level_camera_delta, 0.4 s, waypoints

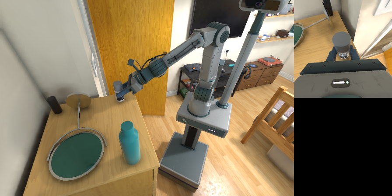R -143 427 556, -82 57 -2, -2 0 100, 40. Camera 481, -1 64 76, 100 2 0

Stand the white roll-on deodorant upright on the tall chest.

R500509501500500500490
